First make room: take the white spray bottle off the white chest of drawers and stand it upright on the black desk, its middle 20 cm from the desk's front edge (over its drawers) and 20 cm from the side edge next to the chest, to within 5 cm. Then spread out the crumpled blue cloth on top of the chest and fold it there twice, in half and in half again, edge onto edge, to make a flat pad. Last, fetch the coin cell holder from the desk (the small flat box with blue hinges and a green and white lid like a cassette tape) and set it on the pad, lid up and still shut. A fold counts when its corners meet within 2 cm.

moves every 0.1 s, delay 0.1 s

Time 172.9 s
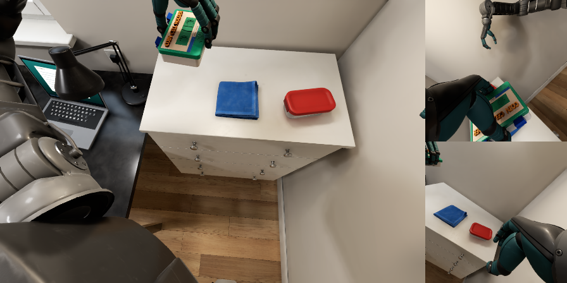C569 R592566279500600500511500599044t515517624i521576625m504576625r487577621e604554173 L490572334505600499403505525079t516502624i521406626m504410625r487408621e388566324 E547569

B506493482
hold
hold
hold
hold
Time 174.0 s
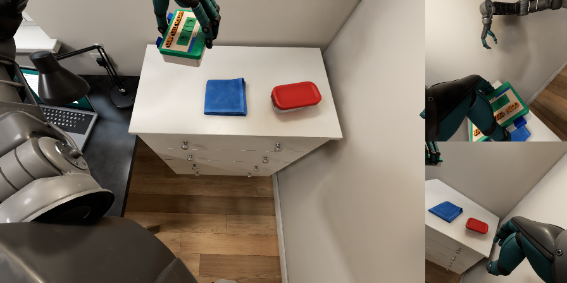C569 R592566279500600500511500599044t515517624i521576625m504576625r487577621e604554173 L494576336505600499403505522080t516502624i521406626m505410625r487408621e389562324 E547569

L534540525500492500500
L534541525500492500500
L533542524501492500500
L529544520501493499500
L523547517501494499500
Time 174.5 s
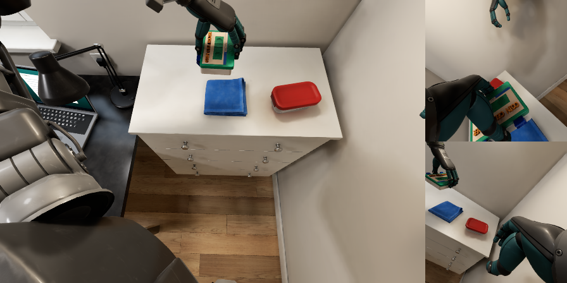C569 R592566279500600500511501599044t515517624i521576625m504576625r487577621e604554173 L510597348504600499400504508080t516502624i521406626m505410625r487408621e400546327 E547569

L517550513500495499500t498489501m500503500r500503501
L513553509
L508555505
L503556503501499500500
L501552501r500502500
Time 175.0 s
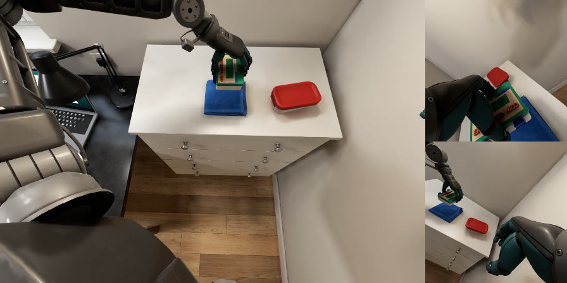C569 R592566279500600499511501599044t515517624i521576625m504576625r487577621e604554173 L517621353505600499400505503080t515502624i521406626m504410625r487408622e409546332 E547569

L500546500
L500535500
L500526500
L500518501
L500513501
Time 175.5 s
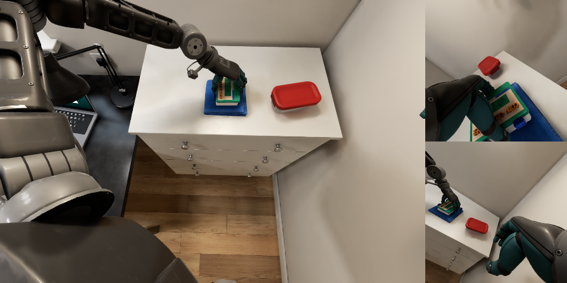C569 R592566279500600499511501599044t515517624i521576625m504576625r487577621e604554173 L517642353505600500400505502080t515502624i521406626m504410625r487407622e415551336 E547569

L500507500t500489501
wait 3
L500500500t500494501i500503501m500502500r500501500
Lt501500500i500501500m500501500r500501500
Lt500502500i500498500m500498500r500498500
Lt500504500i500496500m500495500r500495500
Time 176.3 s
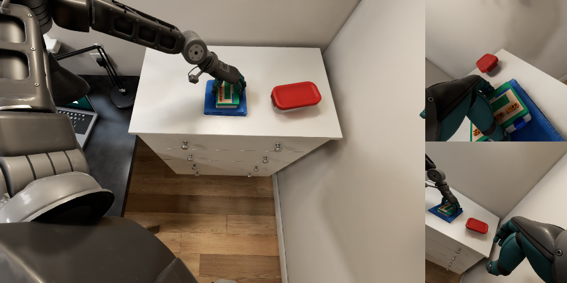C569 R592566279500600500511500599044t515517624i521576625m504576625r487577621e604554173 L517646353505600500400505502082t515504624i521406626m504410625r487407622e417552336 E547569

Lt500509499i500490499m500485500r500491500
Lt500513495i500485495m500482498r500486498
Lt500508497i500491497r500488498
Li500497498
Lr500497499
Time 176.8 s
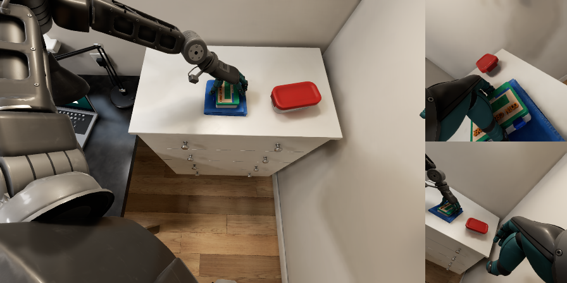C569 R592566279500600500511500599044t515517624i521576625m504576625r487577621e604554173 L517646353505600500400505502096t515517621i521393624m504390623r487391620e417552336 E547569

hold
hold
Lt500499500
hold
hold
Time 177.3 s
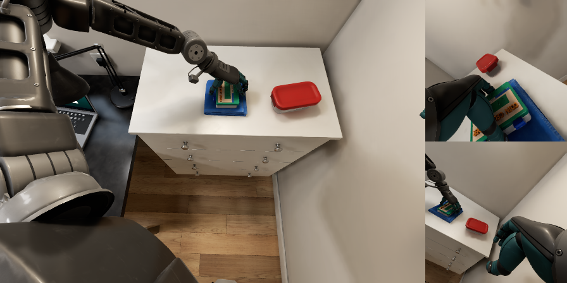C569 R592566279500600500511500599044t515517624i521576625m504576625r487577621e604554173 L517646353505600500400505502096t515516621i521394624m504390623r487389620e417552336 E547569

hold
hold
L500484500
L500467500
L500457501
L499458500
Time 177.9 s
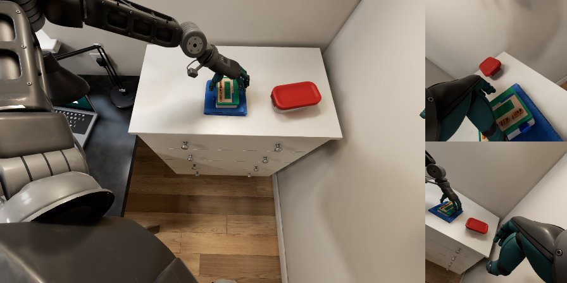C569 R592566279500600500511500599044t515517624i521576625m504576625r487577621e604554173 L517638353505600500400505502096t515516621i521394624m504390623r487389620e414551335 E547569

L500457499e488489492
L500456500e489488492
L500456500e491490493
L500460500e492492494
L500474499e496495496
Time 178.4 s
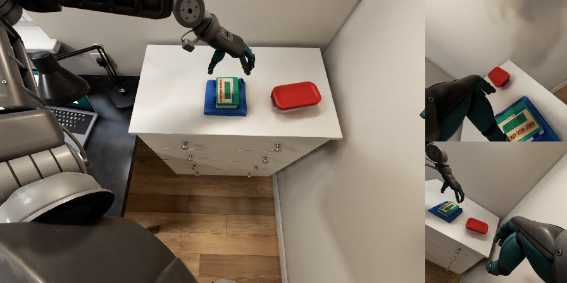C569 R592566279500600500511500599044t515517624i521576625m504576625r487577621e604554173 L517616353505600500400505502096t515516621i521394624m504390623r487389620e408545331 E547569

Le498497498
hold
L500500500
hold
hold
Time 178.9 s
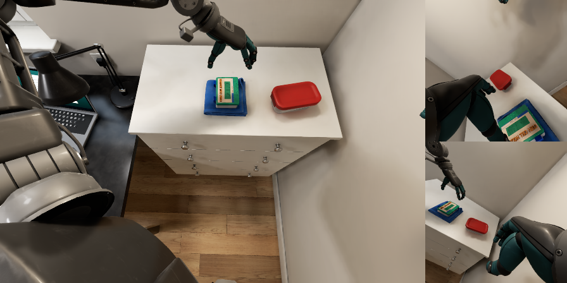C569 R592566279500600500511500599044t515517624i521576625m504576625r487577621e604554173 L517611353505600500400505502096t515516621i521394624m504390623r487389620e407544330 E547569

hold
hold
hold
hold
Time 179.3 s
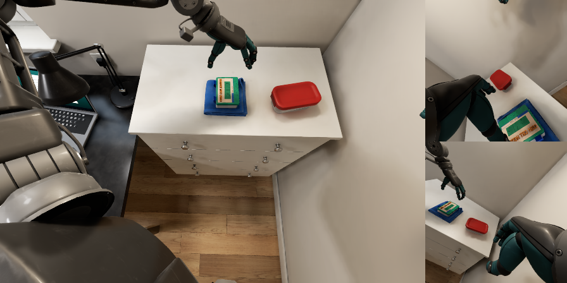C569 R592566279500600500511500599044t515517624i521576625m504576625r487577621e604554173 L517611353505600500400505502096t515516621i521394624m504390623r487389620e407544330 E547569

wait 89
Li500498499
hold
hold
hold
hold
hold
hold
hold
hold
hold
hold
hold
hold
hold
hold
hold
hold
hold
hold
hold
hold
hold
hold
hold
hold
hold
hold
hold
hold
hold
hold
hold
hold
hold
hold
hold
hold
hold
hold
hold
hold
hold
hold
hold
hold
hold
hold
hold
hold
hold
hold
hold
hold
hold
hold
done
